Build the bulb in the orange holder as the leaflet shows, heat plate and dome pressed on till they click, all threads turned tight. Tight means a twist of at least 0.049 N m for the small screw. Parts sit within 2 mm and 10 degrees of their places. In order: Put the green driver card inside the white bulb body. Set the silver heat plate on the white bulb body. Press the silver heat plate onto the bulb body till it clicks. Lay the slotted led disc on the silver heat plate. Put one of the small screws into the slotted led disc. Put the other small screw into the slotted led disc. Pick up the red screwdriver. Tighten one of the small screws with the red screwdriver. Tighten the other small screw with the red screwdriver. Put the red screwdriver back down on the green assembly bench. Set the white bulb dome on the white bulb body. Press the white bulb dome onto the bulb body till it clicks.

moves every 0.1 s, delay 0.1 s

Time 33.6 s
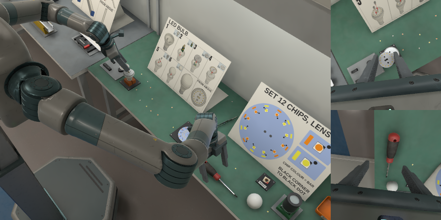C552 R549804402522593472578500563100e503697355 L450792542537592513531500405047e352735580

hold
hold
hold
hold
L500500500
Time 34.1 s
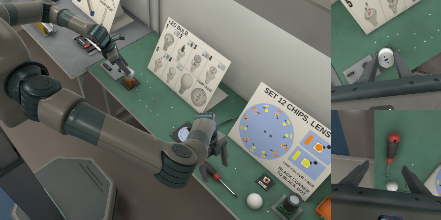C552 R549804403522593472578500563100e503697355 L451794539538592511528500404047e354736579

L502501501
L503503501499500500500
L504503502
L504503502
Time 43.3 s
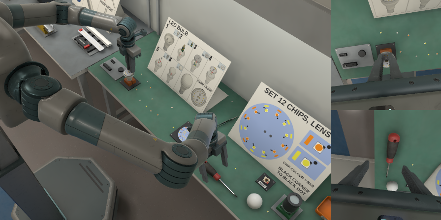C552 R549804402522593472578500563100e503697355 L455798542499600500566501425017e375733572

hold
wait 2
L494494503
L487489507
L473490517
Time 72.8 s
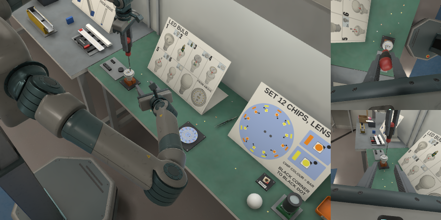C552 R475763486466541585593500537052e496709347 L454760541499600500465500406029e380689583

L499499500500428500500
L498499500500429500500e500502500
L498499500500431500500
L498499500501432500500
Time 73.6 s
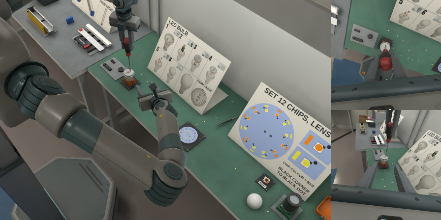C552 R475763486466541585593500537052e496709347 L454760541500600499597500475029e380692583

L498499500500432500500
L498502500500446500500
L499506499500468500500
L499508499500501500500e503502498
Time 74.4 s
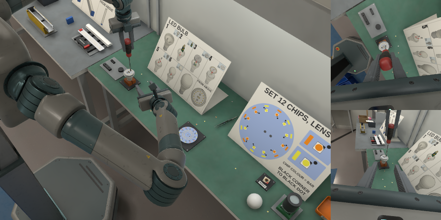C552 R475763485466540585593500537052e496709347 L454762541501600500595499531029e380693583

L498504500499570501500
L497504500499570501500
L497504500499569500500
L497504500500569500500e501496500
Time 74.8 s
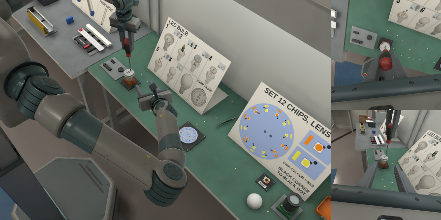C552 R475763486466541585593500537052e496709348 L454762541500600500587500451029e380692583

L497504500500569500500
L498504500500570501500
L498504500500571501500
L498504500500572501500
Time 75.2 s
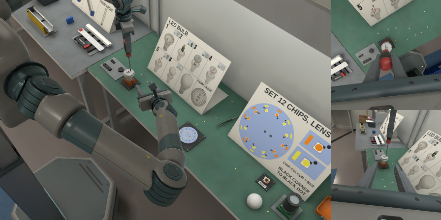C552 R475763486466541585593500537052e496709347 L454762541500600500524500403029e380690583

L497504501500573501500
L497504501500573501500
L497504501500573501500
L497504501500573501500e502497499
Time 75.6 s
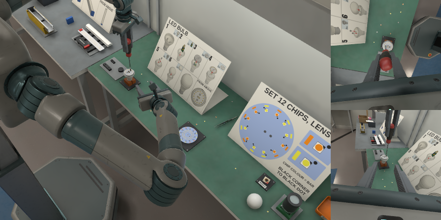C552 R475763486466541585593500537052e496709347 L454762541500600501442501419029e381689583

L498504501500573501500e502496499
L498504500500573501500
L498504500500572501500
L497504500500571501500
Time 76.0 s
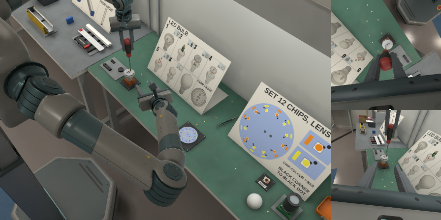C552 R475763486466541585593500537052e496709347 L454762541500600501400500491029e381687583

L497504501499570500500
L498504501499567500500
L498500501500548500500
L498496500
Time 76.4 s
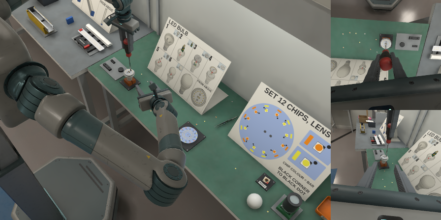C552 R475763486466541585593500537052e496709348 L454762541501600501427500568029e380686583

L498494500500508500500
hold
hold
hold
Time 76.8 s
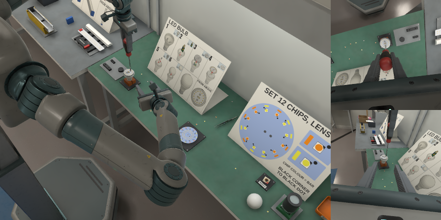C552 R475763486466541585593500537052e496709347 L454761541501600501443500582029e380686584

hold
L499499500500476500500
L499499500500452500500e502500499
L499499499500435500500
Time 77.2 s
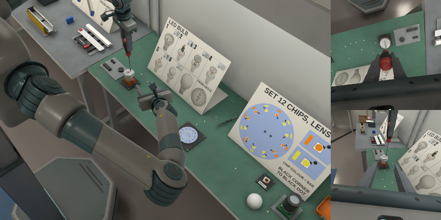C552 R475763486466541585593500537052e496709347 L454760541501600501437500578029e380686584

L498499500500430500500
L498499500500429500500
L498499500500429500500
L498500500500429499500
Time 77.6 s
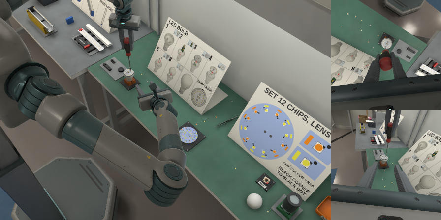C552 R475763486466541585593500537052e496709347 L454760541500600501400499508029e381686583

L499499500500428499500e501503499
L499499500500428499500
L499498500500428500500
L498500500500429500500
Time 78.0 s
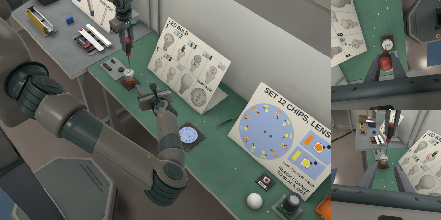C552 R475763486466541585593500537052e496709347 L454760541499600500429500430029e381687583

L499499500500429500500e500502500
L498499500500429499500
L498499500500428499500
L498499500500429500500
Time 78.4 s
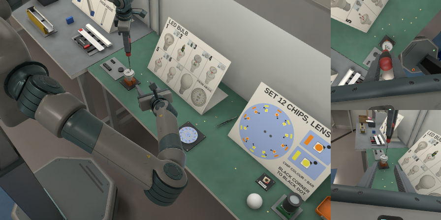C552 R475763486466541585593500537052e496709347 L454760541499600500507500400029e380688583

L499499500500431500500
L499499500500432500500
L499499500500432500500e500501500
L498499500500432500500
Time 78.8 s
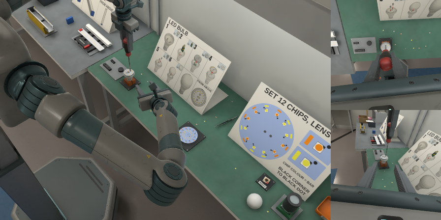C552 R475763486466541585593500537052e496709347 L454761541500600499579499439029e380690583

L498499500500432500500
L499498500500432500500
L499499500500432500500
L499502500500446500500
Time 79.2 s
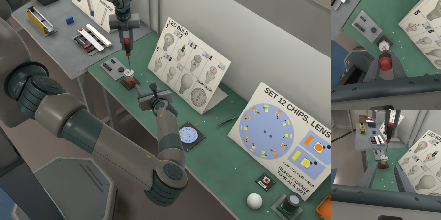C552 R475763486466541585593500537052e496709347 L454760541501600499599499516029e379690584

L498507500500468500500
L498508500500502500500
L498505500500533500500
L498504499500555500500
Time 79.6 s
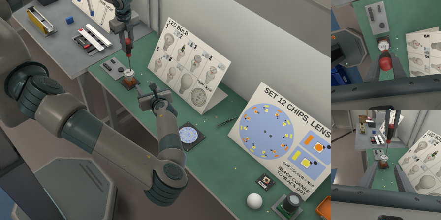C552 R475763486466541585593500537052e496709347 L454762541501600500582499557029e379692583

L498504500500565500500
L498504500500569501500e502497499
L498504500500570501500e502497499
L498504500500570501500e504496498
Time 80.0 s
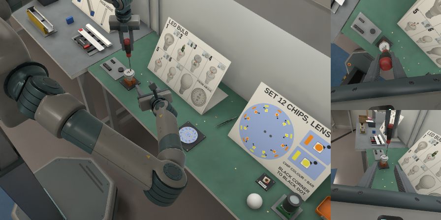C552 R475763486466541585593500537052e496709347 L454762541501600500600499491029e380691583

L498504500500569501500e502499499
L497504500499569501500e502499499
L497504500499570501500e502499499
L497504500499570500500e502498499
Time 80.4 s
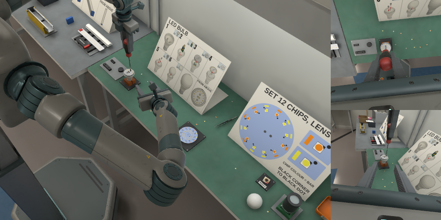C552 R475763486466540585593500537052e496709348 L454762541500600500561500421029e380689583

L497504500500571500500
L497504500500572500500
L497504500500573501500
L498504501500573501500
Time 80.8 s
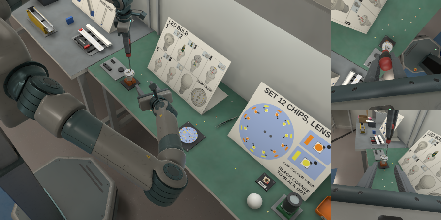C552 R475763486466541585593500537052e496709347 L454762541500600500482500402029e380687583

L498504501500573501500
L498504501500573501500
L497504500500573501500
L497504500500573501500
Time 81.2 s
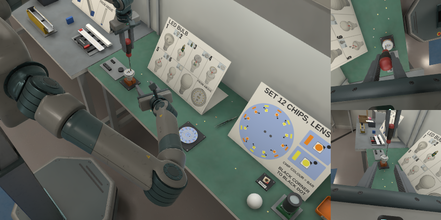C552 R475763486466541585593500537052e496709347 L454762541500600501413500451029e381687583

L498504500500572501500e502498499
L498504501500570501500e500499500
L498504501500570501500e500499500
L498504501500567500500e500500500
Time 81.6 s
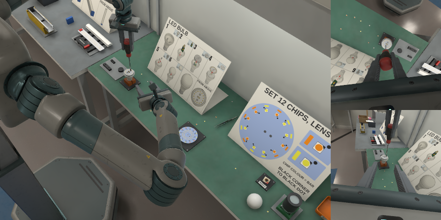C552 R475763486466541585593500537052e496709347 L454762541500600501406500533029e381686583

L498500500500548500500e500499500
L498496500
L498494500
hold
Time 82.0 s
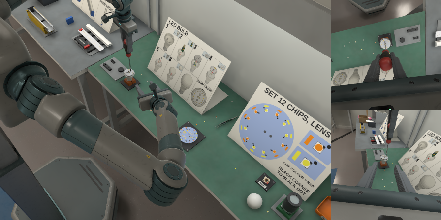C552 R475763486466541585593500537052e496709348 L454762541501600501441499581029e381685583

L498496500500500500500
hold
hold
L498499500500476500500
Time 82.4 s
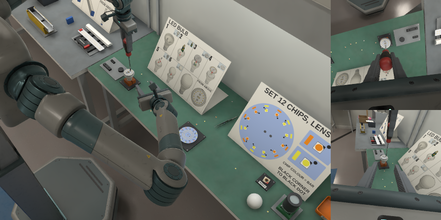C552 R475763486466541585593500537052e496709347 L454761541501600501442499582029e380684583

L498499500500452500500
L498499500500435500500
L499499500500430499500e502500499
L499499500500429499500
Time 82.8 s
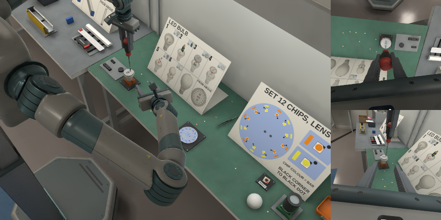C552 R475763486466541585593500537052e496709347 L454761541500600501413499549029e381685583

L499499500500429499500
L498499500500429499500
L498499500500429500500
L498499500500428500500
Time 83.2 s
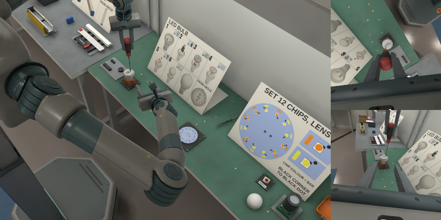C552 R475763486466541585593500537052e496709347 L454761541499600501406500466029e381685583

L499499500500428499500
L499499500500428499500e500501500
L499499500500429499500
L498499500500429500500
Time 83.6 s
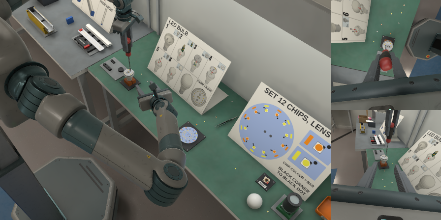C552 R475763486466541585593500537052e496709347 L454761541499600500465500406029e381686583

L498499500500429500500
L498499500500429500500
L499499500500430500500
L499499500500431499500
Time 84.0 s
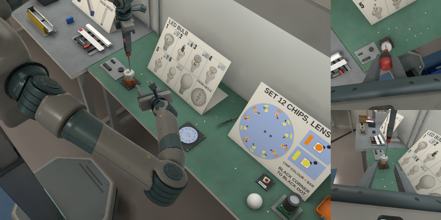C552 R475763486466541585593500537052e496709347 L454761541499600499548500412029e380687583

L499499500500432499500
L498499500500432500500e500500500
L498499500500432500500
L498499500500432500500
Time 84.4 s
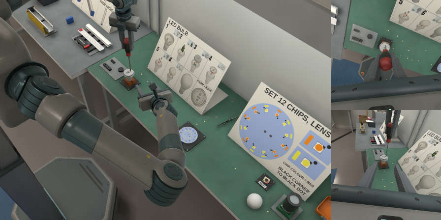C552 R475763486466541585593500537052e496709347 L454761541501600499597499476029e379688584

L499499500500433500500
L498502500500446500500
L498507500500468500500
L499508500500502500500
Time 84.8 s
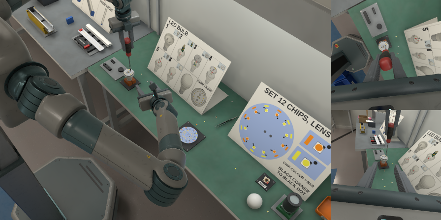C552 R475763486466541585593500537052e496709347 L454761541501600500586499551029e379689584

L499505500500534500500
L498504499500555500500
L498504500500565500500
L498504500500569501500e502497499
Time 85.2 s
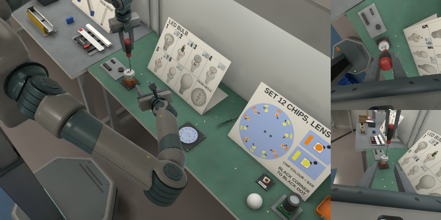C552 R475763485466541585593500537052e496709347 L454762541501600500595499531029e380689584

L498504500500570501500e502497499
L498504500500570501500e502497499
L497504500499569501500
L497504500499569501500
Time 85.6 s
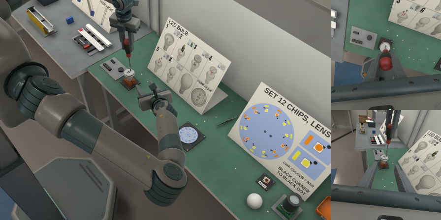C552 R475763486466541585593500537052e496709347 L454762541500600500587500451029e380688583

L497504500499569501500
L498504500500570500500
L498504500500571500500
L498504500500572501500
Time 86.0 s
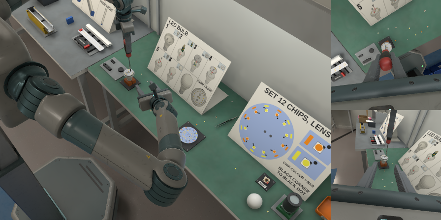C552 R475763486466541585593500537052e496709347 L454762541500600500524500403029e380687583

L497504500500573501500e502497499
L497504501500573501500
L498504501499573501500
L498504501500573501500
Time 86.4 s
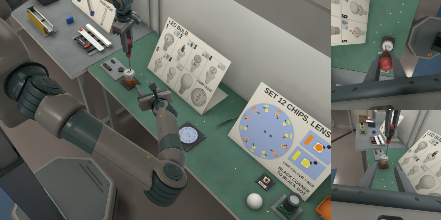C552 R475763486466541585593500537052e496709347 L454762541500600501442501419029e381685583

L497504501500573501500
L497504500500573501500
L497504501500572501500
L498504501500571501500e500499500
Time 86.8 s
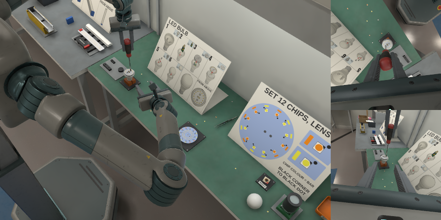C552 R475763486466541585593500537052e496709347 L454762541500600501400500491029e381685583

L498504501500570501500e500498500
L498504500500567501500
L498500500500548500500
L498496500
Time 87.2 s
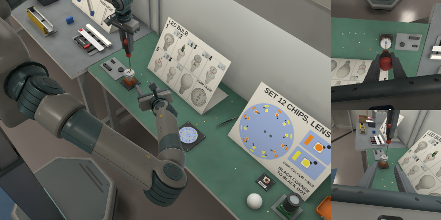C552 R475763486466541585593500537052e496709347 L454762541501600501426500568029e381684583

L498494501500508500500
hold
L498496500500500500500
hold
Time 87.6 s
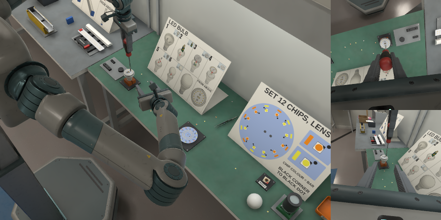C552 R475763486466541585593500537052e496709347 L454761541501600501443499582029e380683583

hold
L499499500500476500500
L499499500500452500500
L499499500500435500500
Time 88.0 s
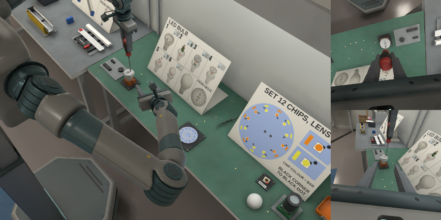C552 R475763486466541585593500537052e496709347 L454761541500600501437499578029e380683583

L498499500500430499500
L498499500500429499500e502499499
L498499500500429499500
L499499500500429500500
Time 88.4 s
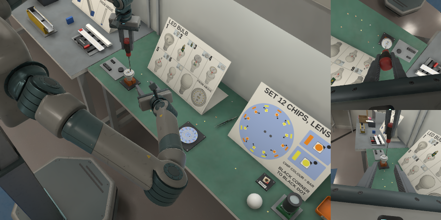C552 R475763486466541585593500537052e496709347 L454761541500600501400500508029e381684583

L499499500500428500500
L499499500500428500500
L498499500500428499500
L498499500500429499500
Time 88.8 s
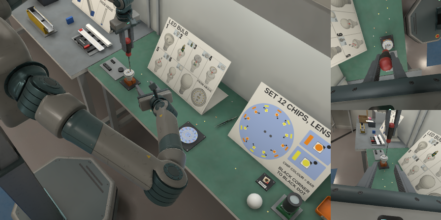C552 R475763486466541585593500537052e496709347 L454761541499600501429500430029e381684583

L498499500500429499500
L498499500500429500500e500500500
L499499500500428500500
L499499500500429500500
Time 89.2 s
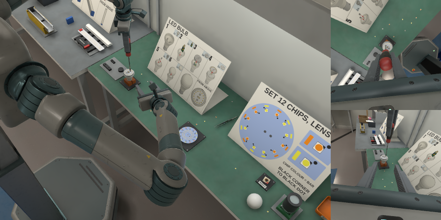C552 R475763486466541585593500537052e496709347 L454761541499600500507500400029e380685583

L499499500500431500500
L498499500500432500500
L498499500500432500500
L498499500500432500500
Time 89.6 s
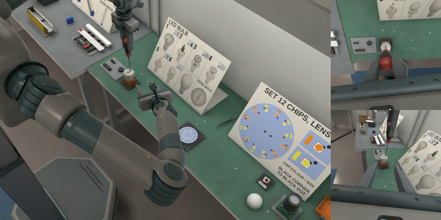C552 R475763486466541585593500537052e496709347 L454761541500600499579500439029e380686583

L499499500500432500500e500501500
L499499500501432500500
L499498500501432500500
L499502500500446500500
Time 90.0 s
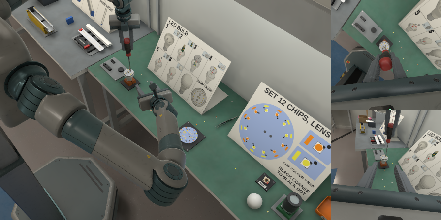C552 R475763486466541585593500537052e496709347 L454761541500600499599500517029e380686584

L498506500500468499500
L498508500500501500500
L498505500500533500500
L498504499500554500500
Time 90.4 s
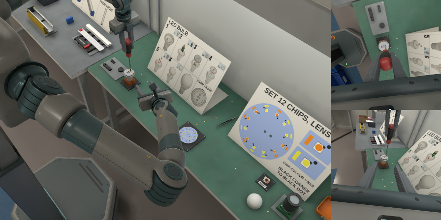C552 R475763486466541585593500537052e496709347 L454762541501600500582499558029e380688584

L498504500500564500500e502498499
L498504500500567501500
L498504500500568501500
L498504500500569501500
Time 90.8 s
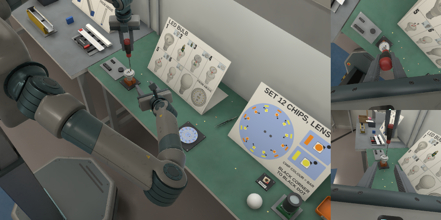C552 R475763486466541585593500537052e496709347 L454762541501600500600499493029e380686583

L497504500499569501500
L497504500499568501500
L497504500499568500500
L497504500500568500500e502498499
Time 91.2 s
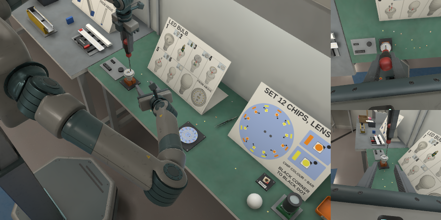C552 R475763486466541585593500537052e496709347 L454762541500600500563500422029e381686583

L497504500500568500500
L497504500500568501500
L498504500500568501500
L498504500500569501500
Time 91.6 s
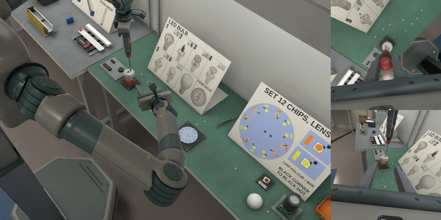C552 R475763486466541585593500537052e496709347 L454762541500600500488500401029e381685583

L498504500500569501500
L498504500500568501500
L498504500500568501500e500499500
L497504501500554501500
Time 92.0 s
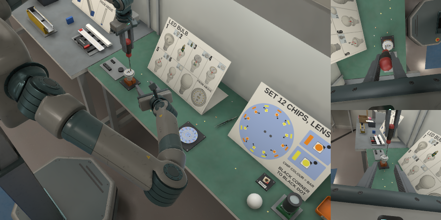C552 R475763486466541585593500537052e496709347 L454762541500600501420500441029e381684583

L497504501500533500500
hold
hold
L498504500500502501500
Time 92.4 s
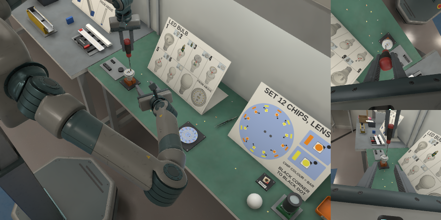C552 R475763486466541585593500537052e496709347 L454762541500600501401501484029e381684583

hold
hold
L498504500500500500500
L497504501500495500500
